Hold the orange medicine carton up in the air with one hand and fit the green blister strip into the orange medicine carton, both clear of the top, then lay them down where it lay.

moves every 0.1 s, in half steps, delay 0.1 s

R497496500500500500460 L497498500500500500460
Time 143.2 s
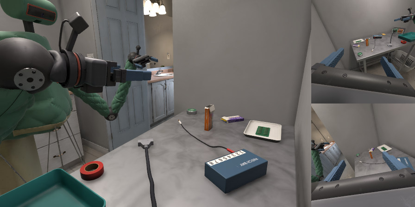C515 R480509358569512571570511430110e352589309 L485510532555519419418531452110e396608591

R505500504498502503460 L502500494500502500460
R517506510494502505460 L508502481502506501460
R537516517487506511460 L522508459505510504460
R558526522482510519472 L536516437508516503481
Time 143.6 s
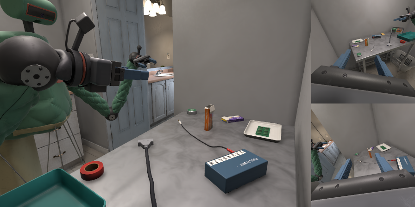C515 R483510359570516570569511428070e353587307 L487510529552521417416530454061e398608591

R572532527478512524500 L545518421509520504500e556478467
R578536532477512525500 L548520414511522505500e564474460
R580536533474512526500 L549520412511522505500e564472460
R581534534474512526500 L549520412511522505500e563468457
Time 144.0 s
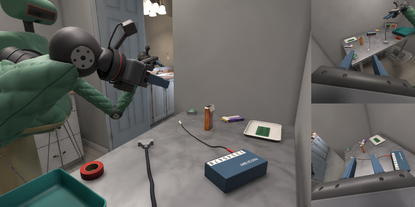C515 R499518365570539559561510421042e361569295 L498515511538529412409530470052e409603585

R496496499500500500500 L491494509498498499500e497502500
R503508500
R499500502
R507508497 L500498497500500500500
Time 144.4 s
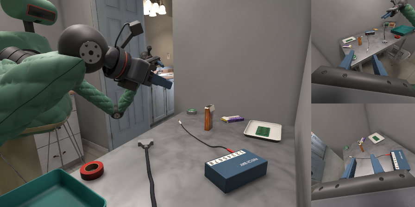C515 R499518366570541558560510421042e363564293 L498515510537529412409530472052e411602583

L500498503
R496494505
Le497490525
Le492476556
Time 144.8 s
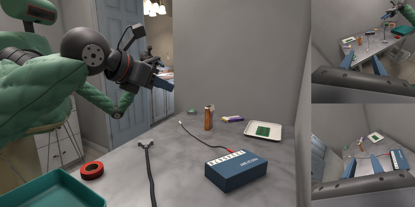C515 R500520365570541558560510421042e364564293 L499515509537529412409530472052e412602583

L499498502e489466571
Le487464569
Le487460569
Le488458568
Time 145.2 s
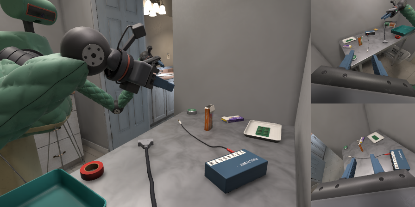C515 R500520365570541558560510421042e364564293 L499515509537529412409530471052e409596597

Le488456565
L496498502e489456559
Le489452559
Le492450556
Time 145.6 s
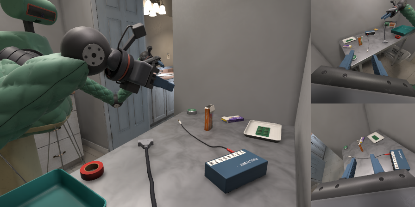C515 R500520365570542558560510421042e364564293 L499516509537529412409530471052e406586611

Le493450551
Le491448550
Le492446546
Le493446544
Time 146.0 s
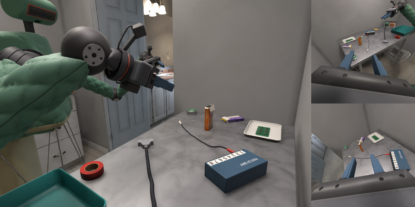C515 R500520365570542558560510421042e364564293 L499516509537529412409530471052e403575624

Le495446541
Le495446538
Le495446534
Le494444533
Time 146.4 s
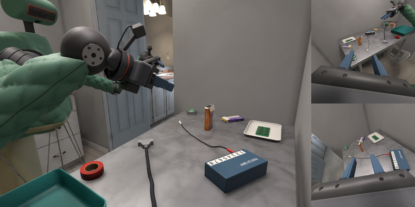C515 R500520365570542558560510421042e364564293 L499516509537529412409530471052e401563633

Le493448530
Le496448526
R502496504 L498498499e503454517
R513492509496500505500 L505500489502504501500e520476497
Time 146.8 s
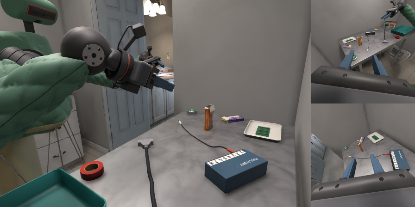C515 R500520365570542558560510421042e364564293 L499516509537529412409530471052e399550641

R533490516492500511500e555446475 L515506472503508502500
R501504498502500501500 L496498505500498500500
hold
hold
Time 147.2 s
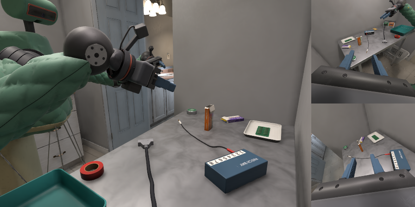C515 R501520366569542559560511421042e364563292 L500516509537530412409529472052e401547641

hold
R499496502 L498498499
R497496500e500484493
Re492466484
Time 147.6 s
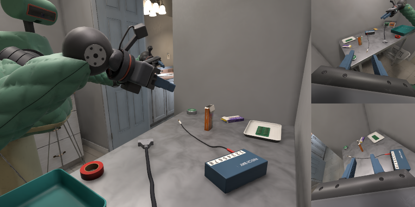C515 R501520365570542559560511421042e364564293 L499516508537530412409529472052e399546642

Re485456479
R496496505e488456482
R496496505
hold
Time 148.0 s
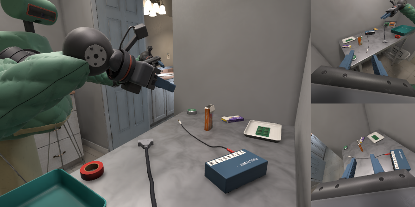C515 R501520366569542558560511421042e361557289 L499516508537530412409530472052e399547642

L499498502
hold
R500496503 L498498499
R511496508498500503500 L504500488500504500500
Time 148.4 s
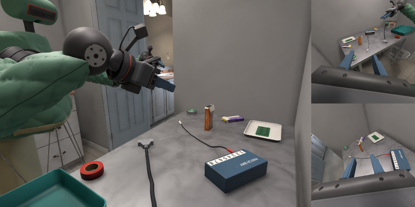C515 R501520365570542558560511421042e360556289 L499516508537530412409529472052e399546642

R528498515493498507500 L514504473502508501500
R555500527488498513500 L528512451505512504500
R575502537484498518500 L539518432509516504500
R587504540483496520500e615374474 L546518420511520505500
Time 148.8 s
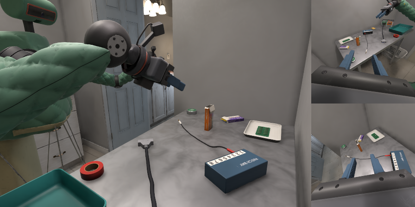C515 R510520370565550556560510421042e370547286 L504518500530533410406528479052e406548637

R591506541484496518500e621364486 L549518415511522505500
R591508541485494514500 L546518415511522505500
R590510540486492512500 L544516418510522503500
R589512537489490509500 L544516418510522503500
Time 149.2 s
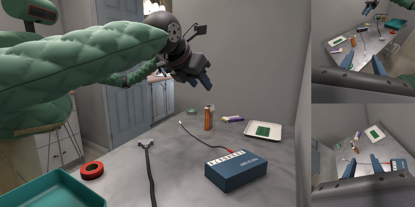C515 R531523379555565552563509422042e394521283 L516523482513541410403525498052e427547619

R592518537491490506500 L545518417511520505500e581480398
R593524535493488503500 L548520416511520505500e577476393
R591526534493486500500 L548516416511522505500e572476387
R590530533495484496500 L548518416511522505500e568474379
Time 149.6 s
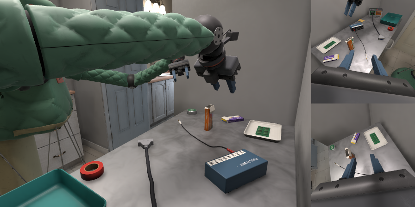C515 R552529387547571552569507428042e416498289 L527528463496548412403521516052e443543599

R593534532498482496500e603422562 L549518415512522504500e564470371
R589536530499482494500e603424572 L547518418510520503500e556470368
R589534530499484494500e605430580 L547518418510520503500e551464361
R588540529499484494500e609446588 L546522420511522505500e546458348
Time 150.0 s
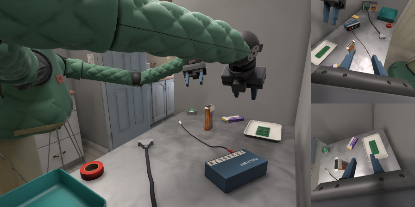C515 R572537394541571557578504438042e435481301 L539533445479554419407515534052e457537574

R582550527496482495500e608468590 L546528422511522505500e541452337
R568560522495484496500e598490586 L542538432512522504500
R556564518497484498500e592504584 L534544439512522504500
R538570513496486499500e581514576 L523556455512520504500
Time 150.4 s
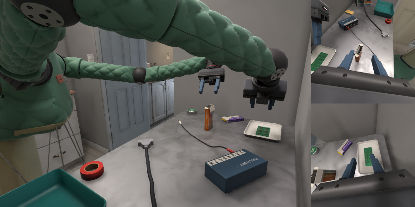C515 R590550400535572560586502448042e455471319 L550541428462559429414507551052e466527543

R519572508493490500500e565516564 L512562474510518503500
R505558506493492500500e553514553 L501552491509516501500
R498536503e540520536 L494536501507510500500
R496516502497498500500e527522524 L493518507
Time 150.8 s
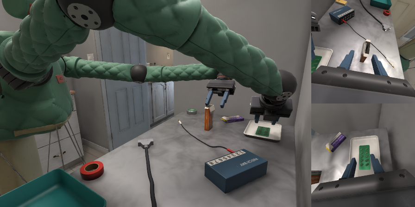C515 R594564401530574560590500455042e465471330 L553553423452562438422501562052e466521518

Re522522518
hold
hold
hold
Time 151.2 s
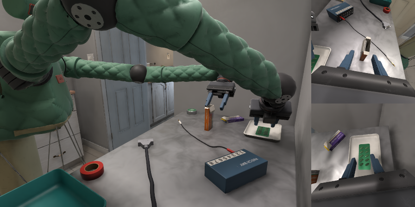C515 R594566401529575560590500456042e467471332 L553555423451563439422500563052e466522516

R497496500
R496494502
R494492501
R494492501
L492496501
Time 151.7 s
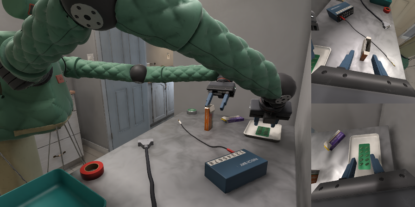C515 R594566401529575560590500456042e466471331 L553555423451563440422500563052e466522516

hold
hold
R494500501 L486506502500502500500
R493506500 L478518499500504500500
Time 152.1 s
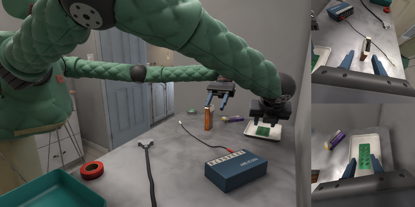C515 R594566401529575560590500456042e466471331 L553555423451563440422500563052e466522516

R493514500 L476532492
R494520501e522524518 L473540486500502500478
R494522501e523524519 L476542485
R496518502e522524518 L481532489
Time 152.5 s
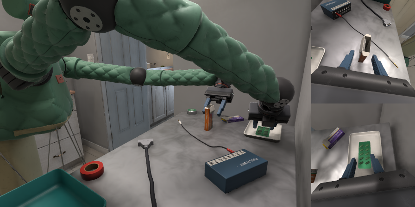C515 R593570401529575560590500456042e467472331 L549562421450563441423500564052e465527517

R497510500 L484520491
R497502500 L488510496
L493502500
hold
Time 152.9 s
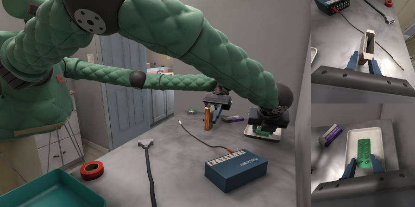C515 R593573401529575560590500456042e468473332 L547568418450563441424500565030e465531517

R497496500
R497496500501500498490 L495496504498500499484
hold
L494496501500500500500
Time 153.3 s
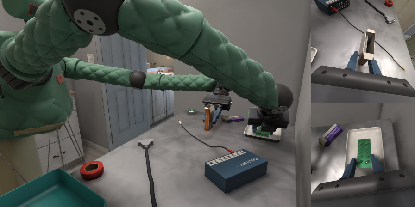C515 R593573401530574560590500456042e468474332 L547568418450563441424500565030e465531517

hold
hold
L495496504
hold
hold
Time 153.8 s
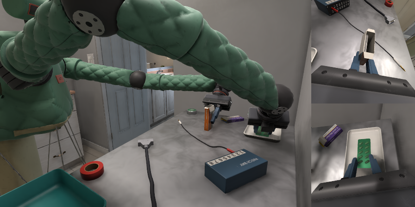C515 R593573401530574560590500456035e467474331 L547568418450563441424500565017e465531517

hold
R493482503499502502500 L496482502501498496500
R489466502500502503500 L498464503501498491500
R484438501502502504500 L500440503504496484500
R478416499504504505500 L504424501508492476500
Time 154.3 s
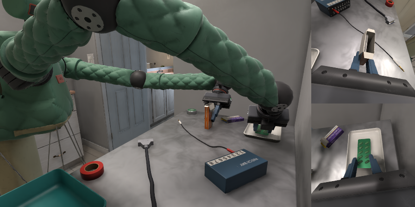C515 R592570401529574560589501455035e466471331 L547565418452565441423502564017e465530520

R474400501504504505500 L508430499507490470500e509454519
R468400499504504508500 L516446499506488467500
R462402495505508511500 L521460498509488467500
R449410493507510515500 L522468496509488467500
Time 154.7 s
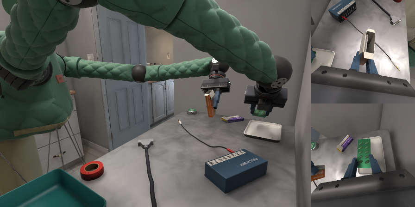C515 R587551400528574562588506452035e459461328 L550552418471576442421515559017e467522530

R431420487510512517500 L524470495510488465500
R417436485512512518500 L521468498510488465500
R408442480514514522500 L520468497509488464500
R405446481512514524500 L521468498507488466500e503464500
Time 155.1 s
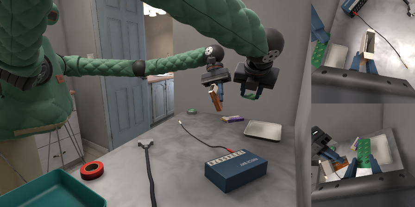C515 R576537398526573564583518446035e446452320 L555547417493584447421528554017e468514535

R407450482512514524500 L521468498509490467500
R405450481512516524500 L523466499510490465500
R411454483512514521500 L521468498508490469500
R413454484512512521500e443512463 L518470498508490469500
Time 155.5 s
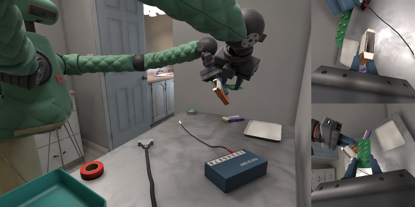C515 R554525393521570568570538439035e429449309 L561539416522586454427546550017e468505539

R420458484512512521500e449520465 L517470500508490471500
R426460486510512520500e452522468 L517472500507490473500
R433462491510512520500 L517470500507490473500
R455470504512514521500 L517468500507490470500
